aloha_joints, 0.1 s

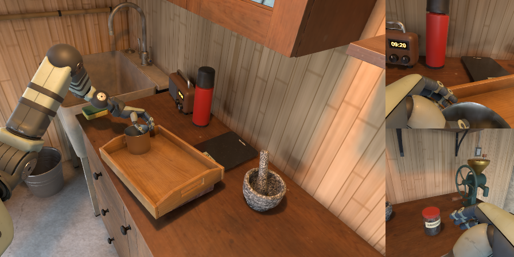R joints 146 52 67 119 40 -3 11, 492 -81 263, 14 75 -65, 99 -10 9, 81, tips 13 -10 103, 18 89 104, 3 90 105, -11 90 102. L joints 161 40 -90 111 -76 2 13, 317 569 83, 67 -45 -59, -52 -85 6, 27, tips 13 -19 104, 18 -59 105, 3 -60 105, -11 -60 102. Torso joints 608. Camera 587 -186 705, -10 79 -61, 98 19 8
[2.810, 0.690, -1.576, 1.931, -1.325, 0.035, 0.233, 0.34, 0.013, -0.019, 0.104, 0.018, -0.059, 0.105, 0.003, -0.060, 0.105, -0.011, -0.060, 0.102, 2.552, 0.916, 1.164, 2.078, 0.697, -0.055, 0.198, 1.00, 0.013, -0.010, 0.103, 0.018, 0.089, 0.104, 0.003, 0.090, 0.105, -0.011, 0.090, 0.102, 0.608]

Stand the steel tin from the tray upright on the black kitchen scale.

[2.810, 0.689, -1.575, 1.932, -1.324, 0.036, 0.233, 0.23, 0.013, -0.023, 0.104, 0.018, -0.054, 0.105, 0.003, -0.055, 0.105, -0.011, -0.056, 0.102, 2.551, 0.916, 1.164, 2.078, 0.697, -0.055, 0.198, 1.00, 0.013, -0.010, 0.103, 0.018, 0.089, 0.104, 0.003, 0.090, 0.105, -0.011, 0.090, 0.102, 0.608]
